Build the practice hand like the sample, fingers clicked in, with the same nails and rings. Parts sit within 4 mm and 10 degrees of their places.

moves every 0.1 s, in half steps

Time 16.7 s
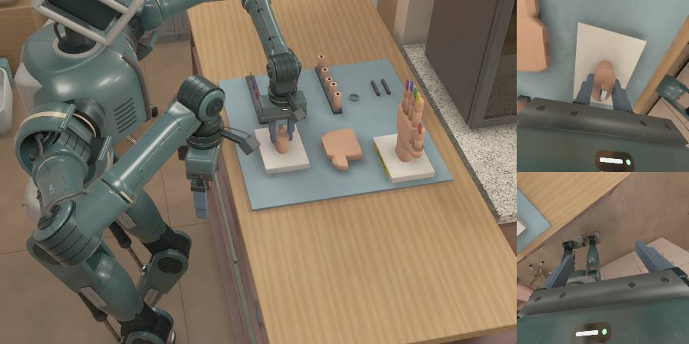C545 R478754492500600499486499401110e426731449 L514822603500600500402500480032e488746670

R500500500
L499504502500500500516
hold
L500502500
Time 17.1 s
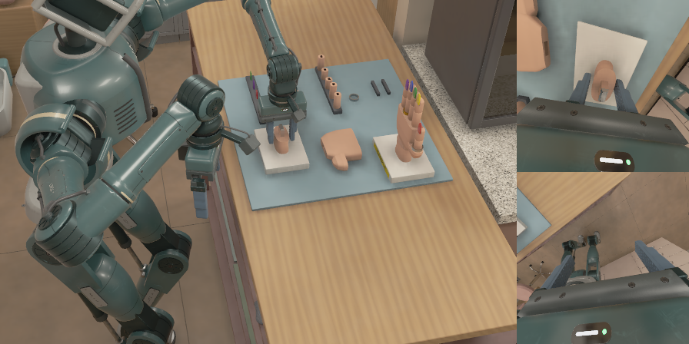C545 R478753492500600499486499401110e426731449 L514823603500600500402500480047e488746670

hold
hold
L500494500
L500484500
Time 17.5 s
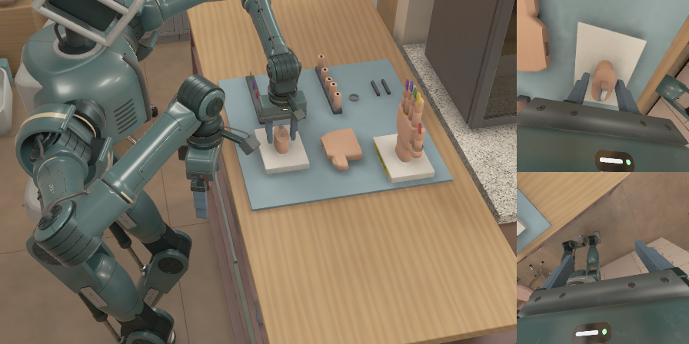C545 R478753492500600499486499401110e426731449 L514822603500600500402500480048e488745670

L500464500500498500500
L504444500502492501500
L517426501503470503500
L533420503504448506540
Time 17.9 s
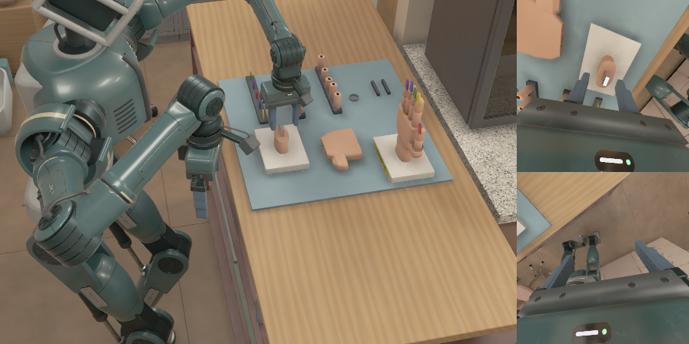C545 R478753492500600499486499401110e426731449 L516809603499600502406499465048e487741671

L557430504505432509540e507468473
L574448505505424509540e515476459
L582470506505420509540e520488452
L582488506507420509539
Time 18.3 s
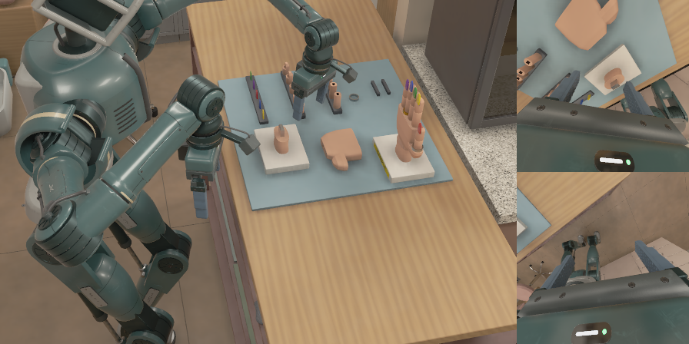C545 R478753492500600499486499401110e426731449 L532799604491600502440496420084e490736663

L584504506507420509500
L585520505508420508500
L580544505508422508500
L569562505506426507500
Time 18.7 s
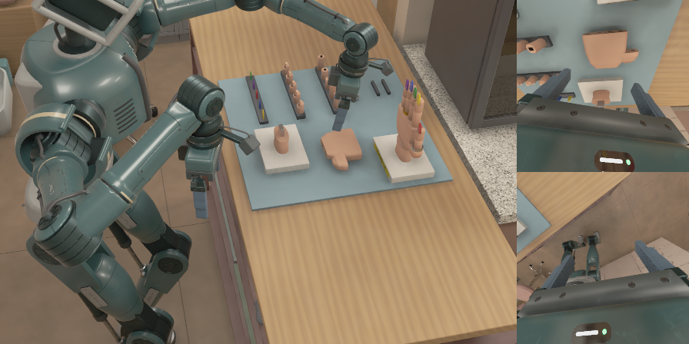C545 R478753492500600499486499401110e426731449 L550805605483599500496499400110e496742648

L544572503505444504500
L521568502504464502500e509536469
L507548503503482499500e505520487
L504526502
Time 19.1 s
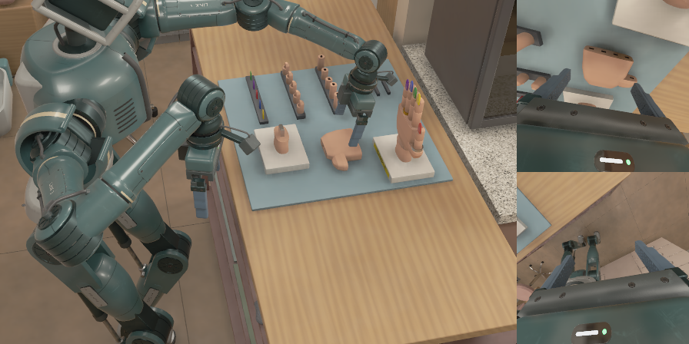C545 R478753492500600499486499401110e426731449 L554817605482598497520501402110e498751640

hold
L500504500
hold
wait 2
L503506499
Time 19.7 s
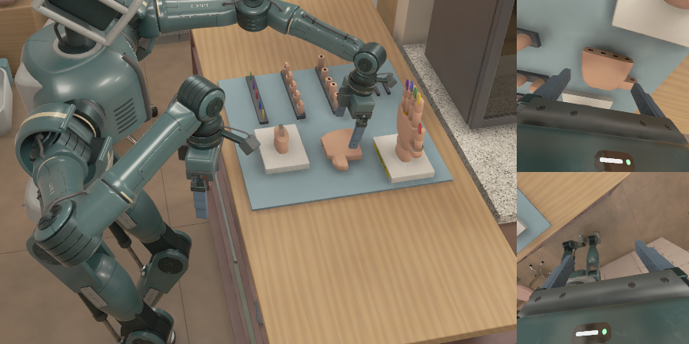C545 R478753492500600499486499401110e426731449 L554818605482598497519501402110e498752640

L503514499
L503528497
L506540496
L503548497
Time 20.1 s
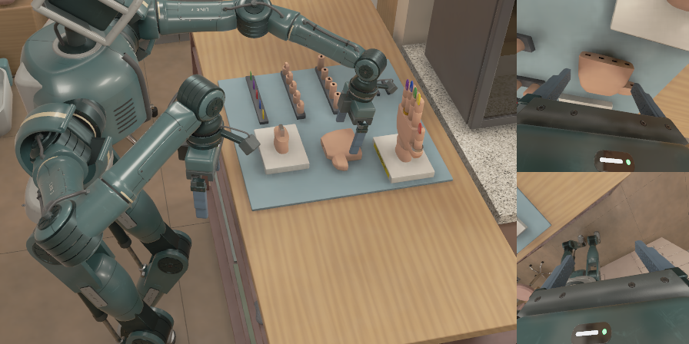C545 R478753492500600499486499401110e426731449 L555823605482598497519501402110e498756638

L501548498
L500534500
L500518500500500500460
L500508500500500500460
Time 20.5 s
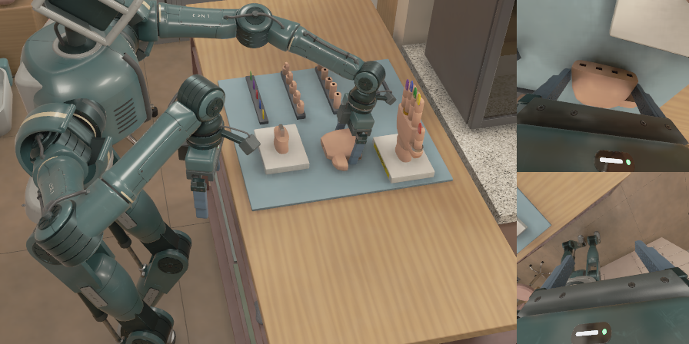C545 R478753492500600499486499401110e426731449 L555831604482598497519501402107e498760636

L500502500500500500460
L500500500500502500460
L500500500500500500490
L500494500500500500490
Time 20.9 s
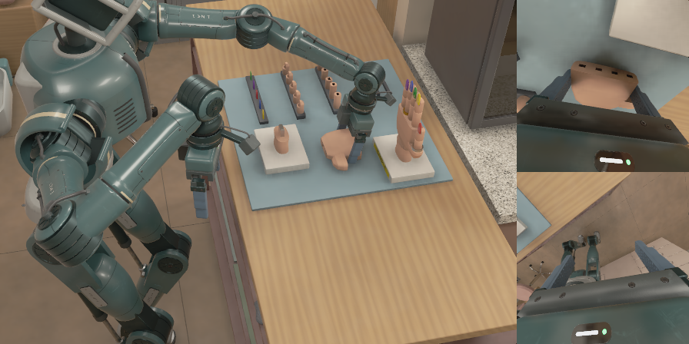C545 R478753492500600499486499401110e426731449 L555831604482598497519501402098e498761635

L500488500500500500490
L500470500
L500454500
L494450500501500498500
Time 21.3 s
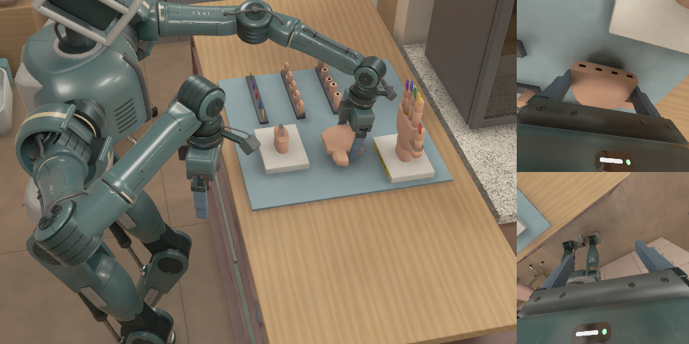C545 R478753492500600499486499401110e426731449 L555826604482598497519501402098e498757637

L483454495e494456534
L463450491500500494500e492444557
L444444488501500487500e482432575
L429440488502500484500
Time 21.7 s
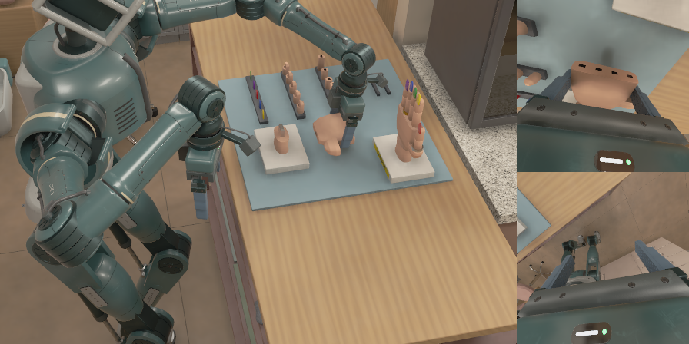C545 R478754492500600499486499401110e426731449 L548816603488599498519501402098e496746649

L422434485502500484500
L418440484505500483500
L416446483505500483500
L414454484503500482500e469448533
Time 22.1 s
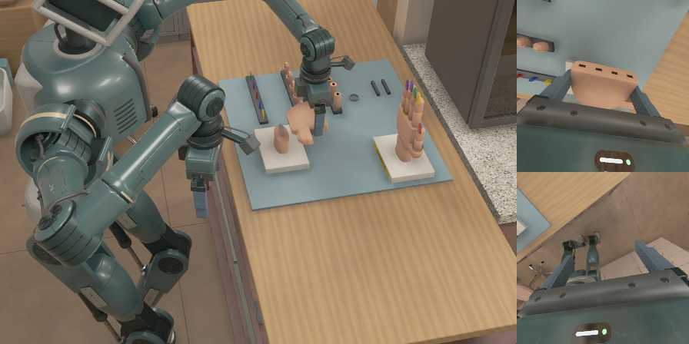C545 R478753492500600499486499401110e426731449 L530803600502600502519501402098e489733661

L412462483502500484500e471452523
L420480484503500488500e479466513
L436498487501500492500
L463506491
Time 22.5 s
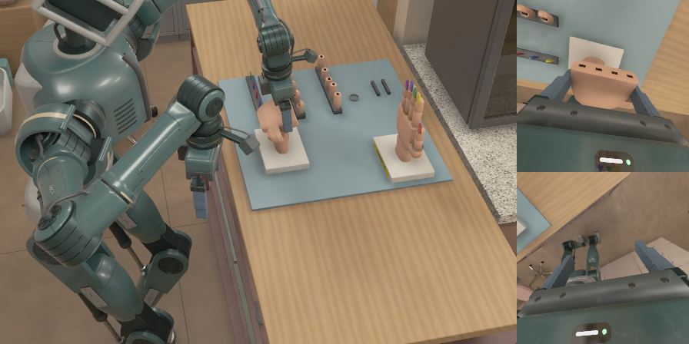C545 R477753492500600499486499401110e426731449 L513799597512599503519501402098e485725665

L481504494501500498500
L493502497
hold
hold
L501500498
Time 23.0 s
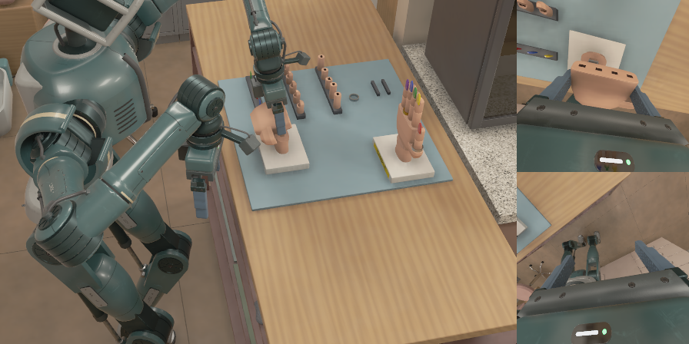C545 R478753492500600499486499401110e426731449 L511800597513599503519501402098e485725665

L502498494500502500500 B499501501
L505498489 B497503503
L507498483500502500500 B496504505
L507498479 B496506506
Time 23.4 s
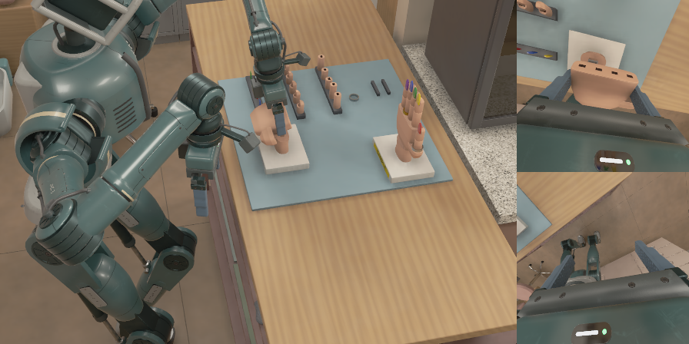C545 R477753494500600499487499401110e426731450 L510800596513599504519501402098e484725664

L510498472500504500500 B495507507
L513500469 B493509508
L514500467498504499500 B492510510
L514498463498504499500 B492510511
